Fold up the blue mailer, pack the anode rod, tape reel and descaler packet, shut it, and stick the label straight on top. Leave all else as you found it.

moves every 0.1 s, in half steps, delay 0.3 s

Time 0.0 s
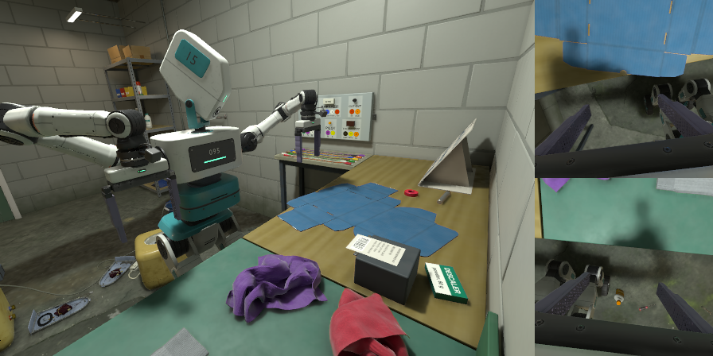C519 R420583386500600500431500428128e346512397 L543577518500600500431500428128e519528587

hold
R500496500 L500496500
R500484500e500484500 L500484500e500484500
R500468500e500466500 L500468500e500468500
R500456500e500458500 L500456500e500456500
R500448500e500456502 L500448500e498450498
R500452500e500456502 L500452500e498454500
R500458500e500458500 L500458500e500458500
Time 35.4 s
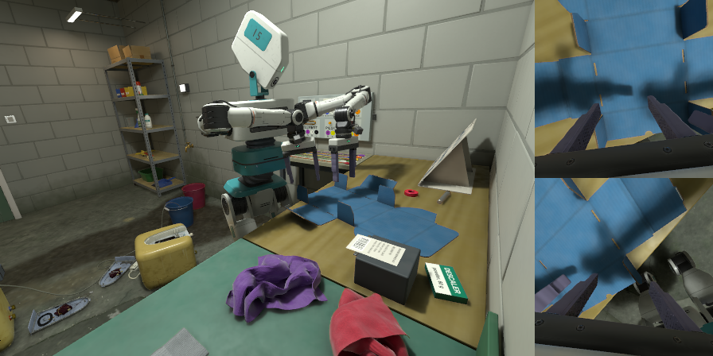C519 R533592486516598508404514525098e460519439 L576595491503599490415497447099e615512560

R491500496505536507500 L490520488501500494500e490496469
R493500496505536507500 L494524490e494504478
R495502497505534505500 L497530497
R495506497505532505500 L498532500
R495512497503532505500 L498534500
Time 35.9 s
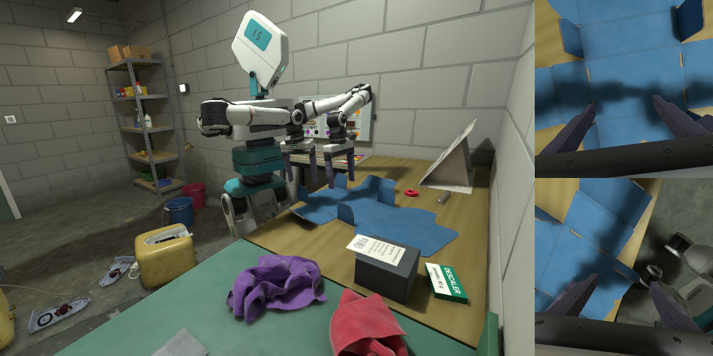C519 R531592485513599507418507557098e459517440 L572599486510599490415503447110e611511549

R497528497503528503500 L500534500
R500544498504522501500 L500532500
R501550496502520500500 L500520500
R501546496502518502500
R502528498502512500500
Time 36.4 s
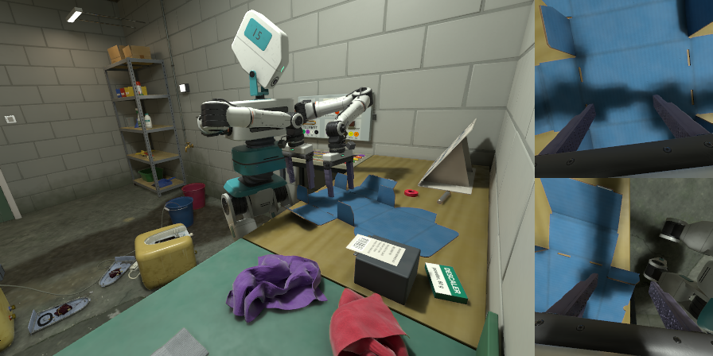C519 R530595484512599507436502577098e459517439 L572608486510599490415503447110e611515546

R502510500500504500500
hold
hold
R503498497500500500487 L500516500500500498500
R505498495 L500532500
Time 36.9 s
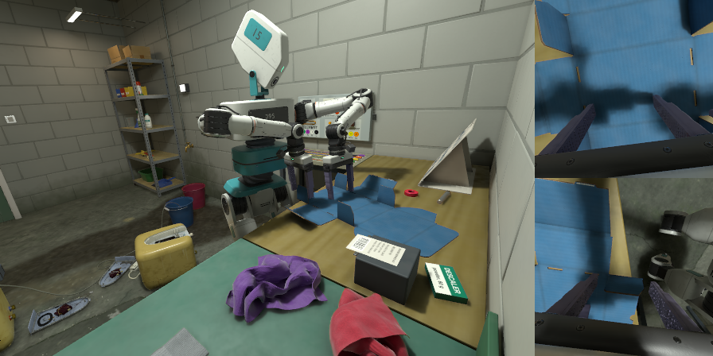C519 R530605483512599507447500585098e460523439 L572610486510599490415503447110e611516546

R505500495 L502538498
R505500497 L504538499
R508500491 L504540501
R509498486
R510490484
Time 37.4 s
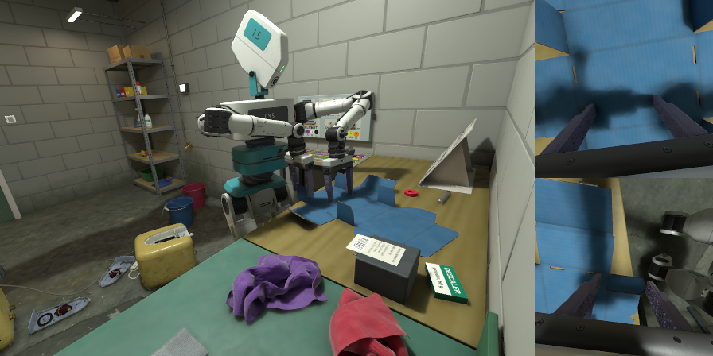C519 R531604483512599507447500585085e460522439 L572613486510599489415502447108e611518545

R512482480
R516478475
R519476467
R522478464
R525482460
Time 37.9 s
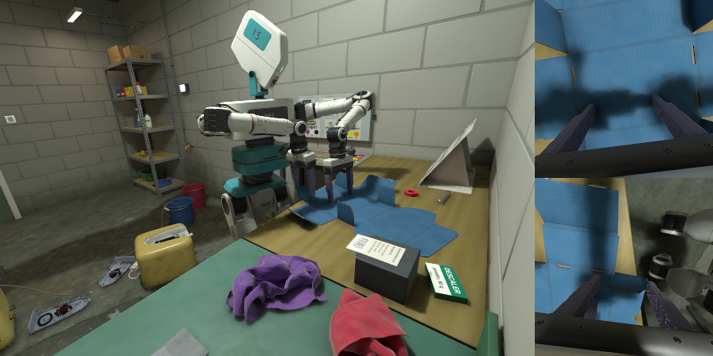C519 R532602481511599508447499585086e461522439 L572614486508599488415500447108e612519547

R496512507500500500500 L503504497500500500500
hold
hold
hold
hold
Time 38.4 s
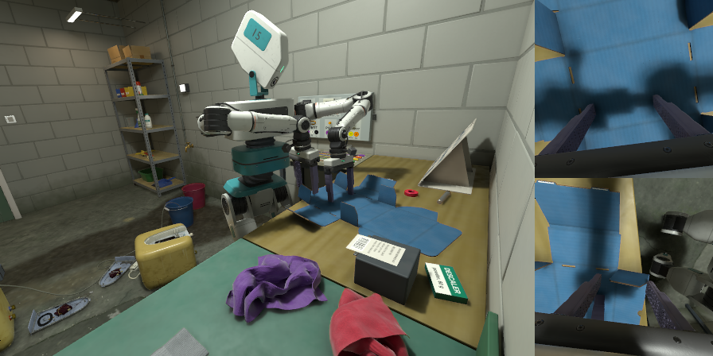C519 R534599478510599509447498584085e460521439 L572613485506599488415499447110e612519547

R491516504498494500500
R482528506498490500500 L500506500
R489522504 L500518500
R501506496 L500532500
R506502493500500500500 L502534500
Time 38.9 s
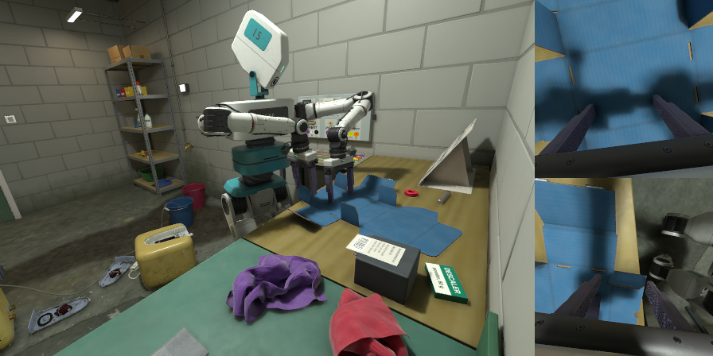C519 R533600479511599508445499584085e460521439 L572614485507599488415500447110e612519547

R506502491
R506500489
R509496486
R517484479
R523474470
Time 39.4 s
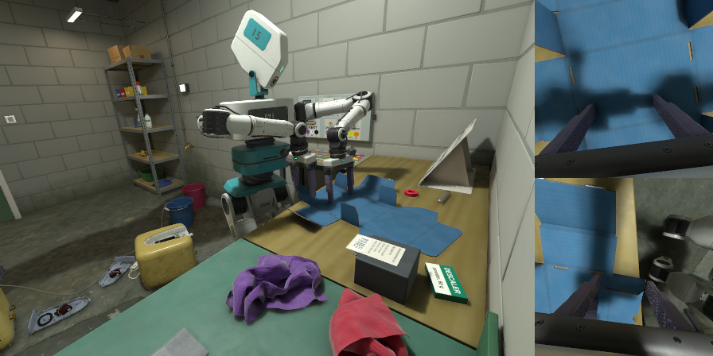C519 R533603478511599508443500582085e460523439 L572614485508599488415500447110e612520547

R526474467
R524482462
R527488459
R530492455
R530498455
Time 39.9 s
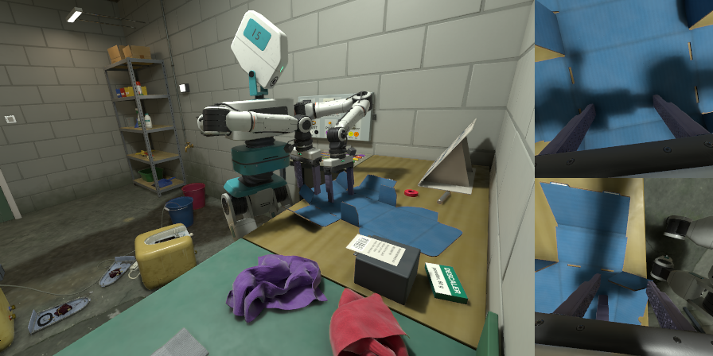C519 R536598474510599509443499582087e460521439 L572614485508599488415500447110e612520547

R530504455
R530512457
R527518461
R524522464
R521524470
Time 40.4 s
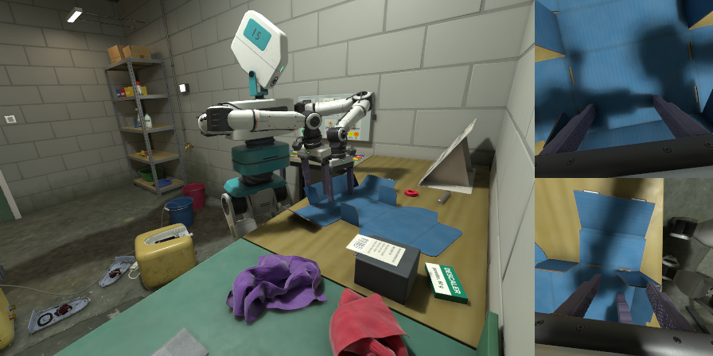C519 R543594464511599510443498582086e463521440 L572614485508599488415500447110e612520546

R515524477
R512522482
R506518489
hold
hold
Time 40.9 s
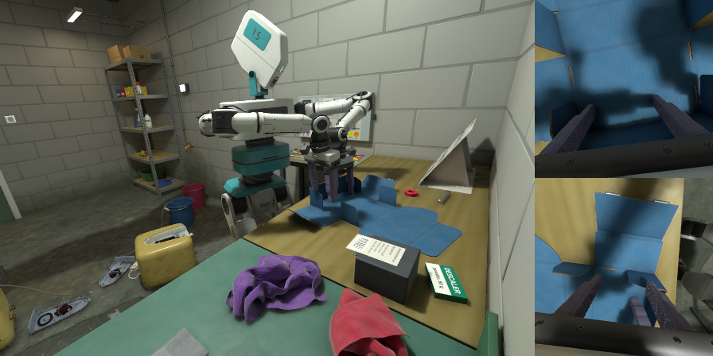C519 R548596457511599509443499582085e466523441 L572614485508599488415500447110e612520546

L499496504498496498505
L497458505495492497500
L497418505491492496500e502454529
L494404511492496498500
L483420511500500500500
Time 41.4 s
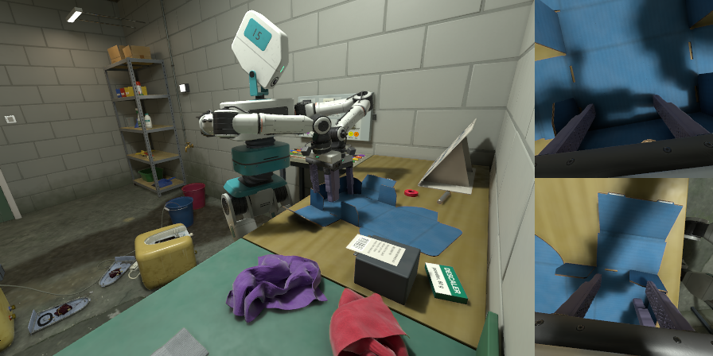C519 R549597456511599509443498582085e467524441 L572612486509599488416500445110e612519547

L473444511508500502500
L459472510514500503500
L453496508518500504500
L468514505514500503500
L487526501
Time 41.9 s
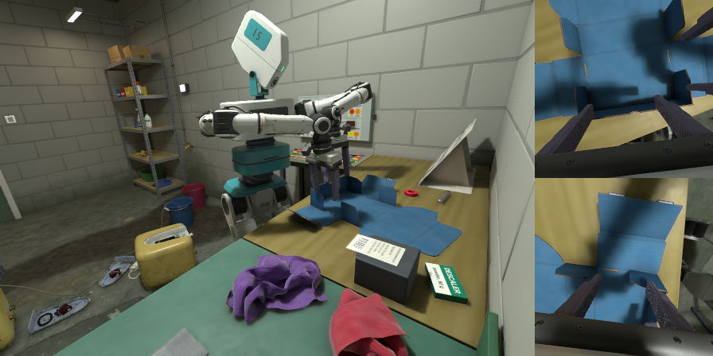C519 R549596456511599509443499582085e467524441 L567591488509599487418500443115e611509551

L498532502
L500530500500500500500
L502530498
R500512500 L504532499
hold
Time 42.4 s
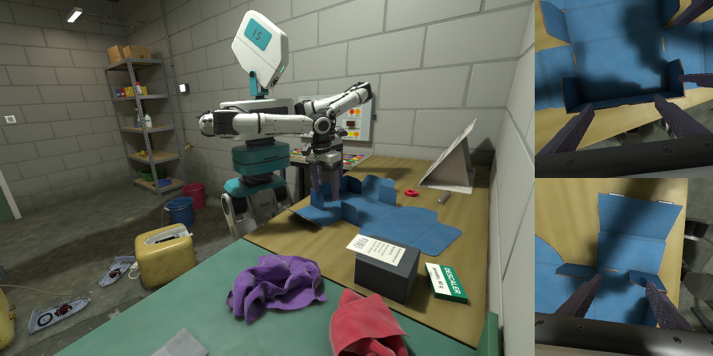C519 R549596456511599509443499582084e467524441 L561595489507600493418502443114e609509544

hold
R500492498
R504476493498498500516
R520478474
R532490454
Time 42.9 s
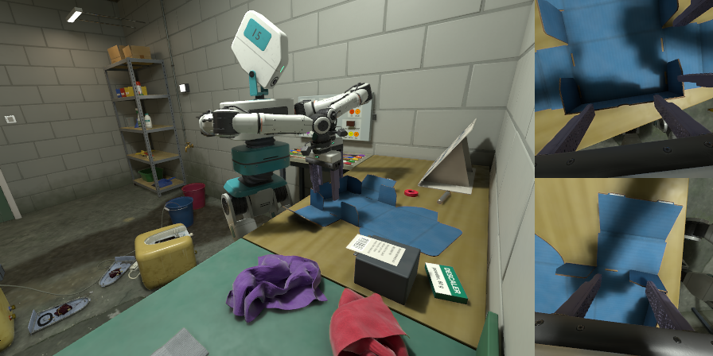C519 R549596456511599508443499582084e467524441 L561595489506600492418500443113e609510545

R541502441
R545508434
R545512434498500500500
R541516441
R525532460
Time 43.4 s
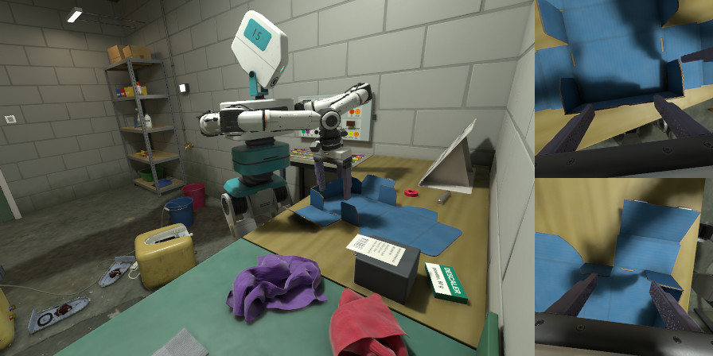C519 R556592445511599508443500582100e472523444 L561595489506600492418500443113e609510545

R512548480
R506556491
R503554497
R501534496
hold
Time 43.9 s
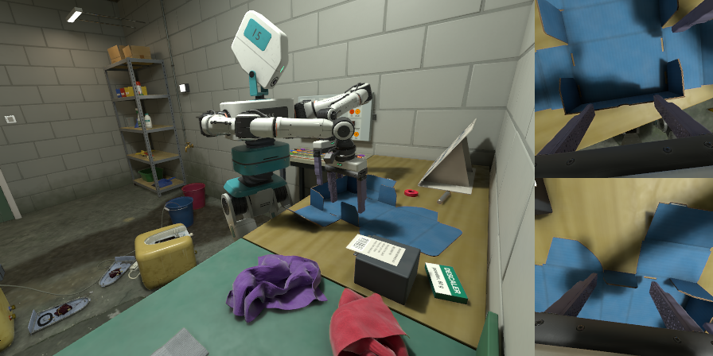C519 R563600435511599507442501582100e483529450 L561595489506600492418500443113e609510545

hold
hold
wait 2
R503506495
hold
hold
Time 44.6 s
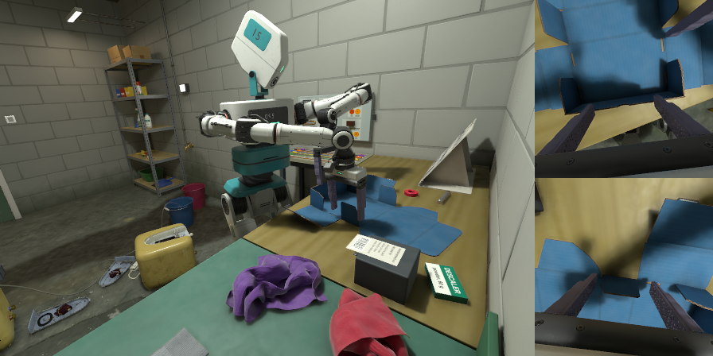C519 R563606435512599507443501582100e483532450 L561595489506600492418500443113e609510545

hold
R497504505
R492504510
R492500510
R494498511
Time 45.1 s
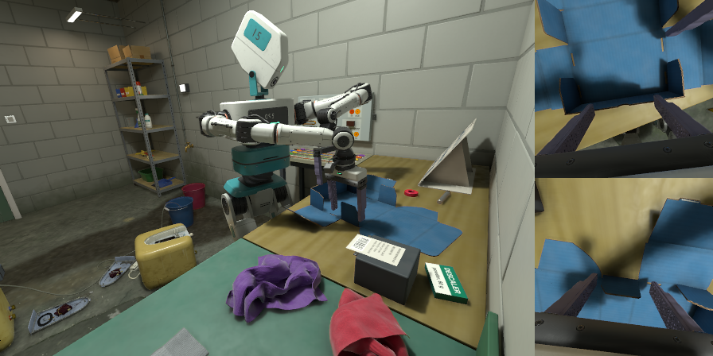C519 R563606435512599507443501582100e483533451 L561595489506600492418500443113e609510545

R491492512
R490486516
R487482522
R484482527e486476491
R481484533e484478490
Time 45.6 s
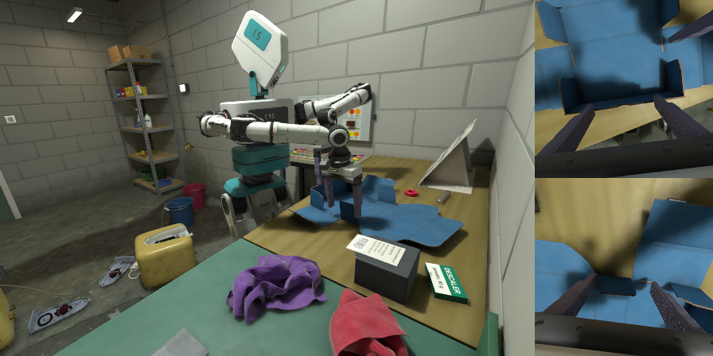C519 R561604438512599506443502582102e479531448 L561595489506600492418500443113e610510545

R476490536
R473494539
R472498543
R470506545
R470512543
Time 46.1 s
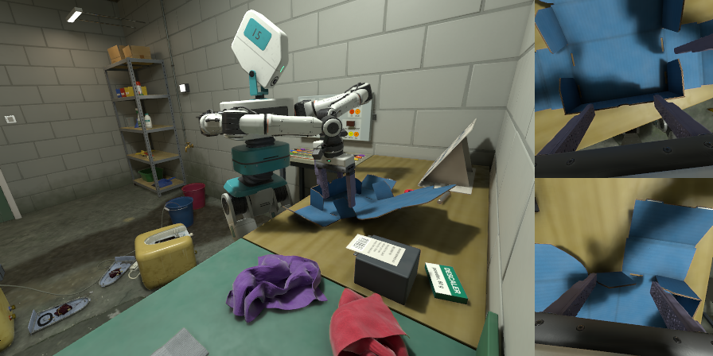C519 R556597444514599504443504582103e473525444 L561595489506600492418500443113e610510545

R471520541
R472528537507498508468
R478536528
R486542515
R490540508
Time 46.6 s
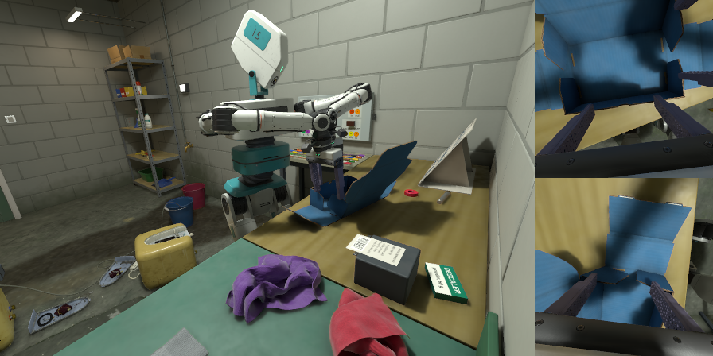C519 R550595454515599504443506582101e467522442 L561595489506600492418500443113e610510545

hold
hold
R505532487
hold
hold
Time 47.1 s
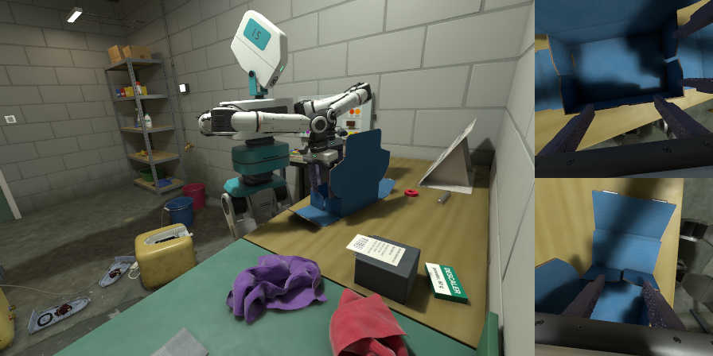C519 R547596459511599508442500581072e466523441 L561595489506599492418500443113e609510545

R505532487496502499500 L504506499497498497500
L508484502488498497460e506486528
L534476515488498497460e514486556
L557478529492500498460
L575490541498500500460
L586498547
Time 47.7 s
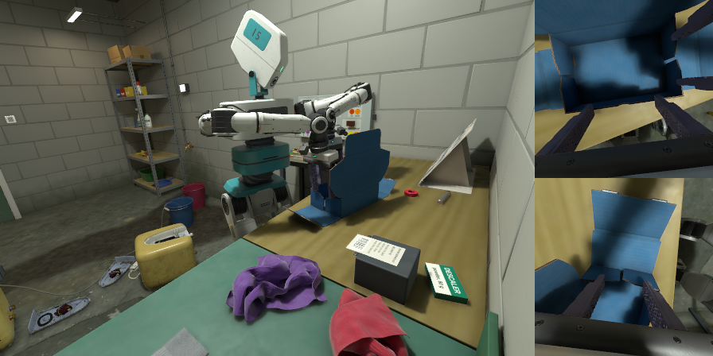C519 R547596458511599509442499581071e466523441 L561593490507599487418498443115e610509548

L588500550502500498460
L588500548502500498469
L588502546
L589504544
L591508534
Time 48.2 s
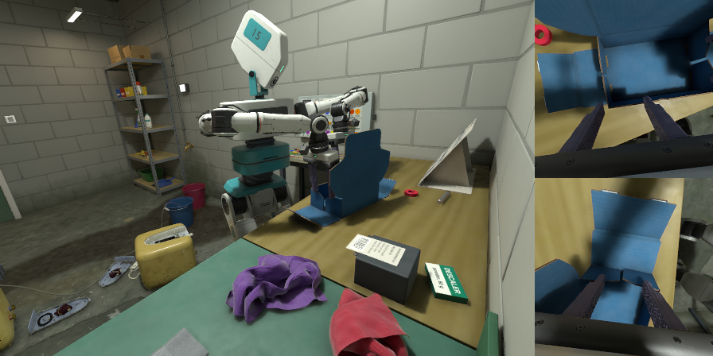C519 R547596458511599509442499581071e466523441 L581590501507598483418496443075e616514575

L595512525
L597516515
L598520509
L599522505
L597522505
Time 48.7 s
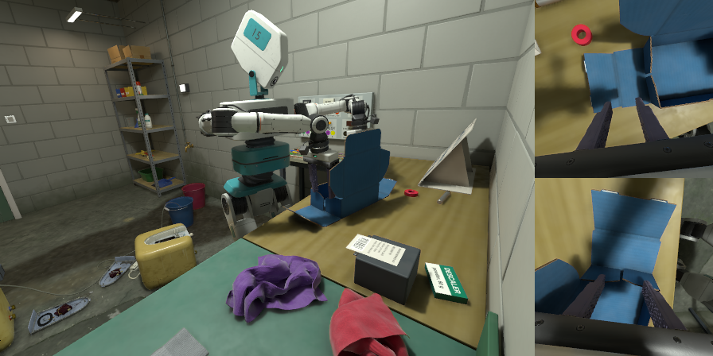C519 R547596458511599509442499581071e466523441 L606590513507598484418497443045e614524597

L591524505e498496498
L581532503
L553546499
L523564499
L505574495
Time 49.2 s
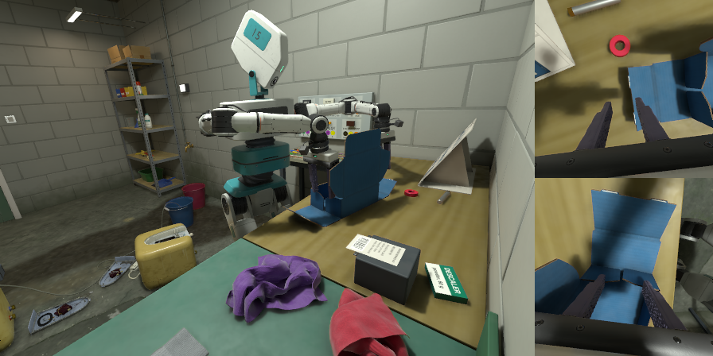C519 R547596458511599509442499581071e466523441 L630595515507598484418497443045e613526600

L501572494
L499546496
hold
hold
hold
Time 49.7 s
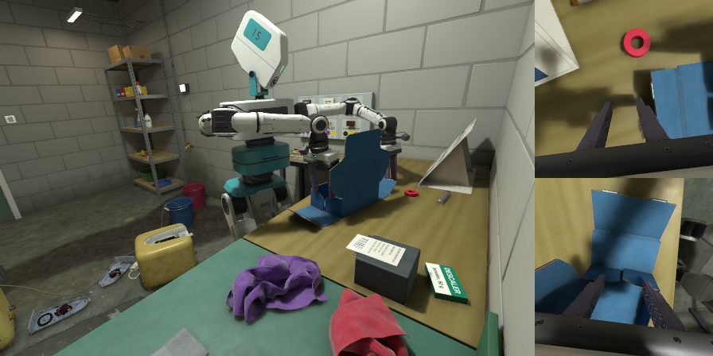C519 R547596458511599509442499581071e466523441 L639612516508598484418497443045e615527596

hold
hold
L503504497
L505506495
hold
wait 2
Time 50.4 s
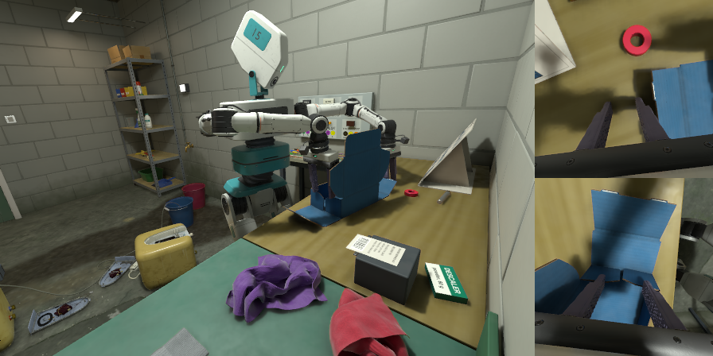C519 R547596458511599509442499581071e466523441 L639613515508598484418497443045e615527596

L489502485499500504500
L475498474498500508500
L466490470494500517500
L462482469492502527500
L459480464491502531500e503492484
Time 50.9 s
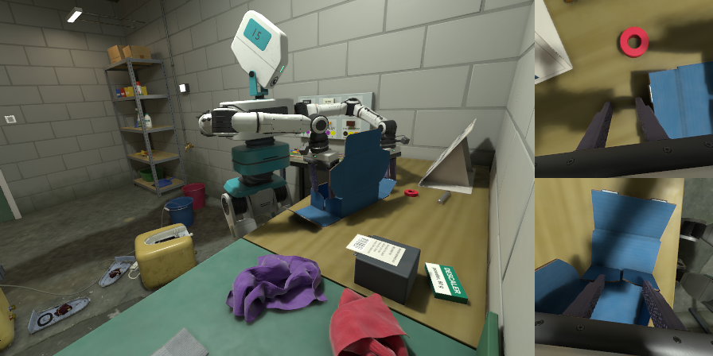C519 R547596458511599509442499581071e466523441 L637614513506598483418495443045e615527595

L459480464490502528500e503492486
L460478467490502528500
L462476469489504530500
L464478470487502530500
L464480470486502528500
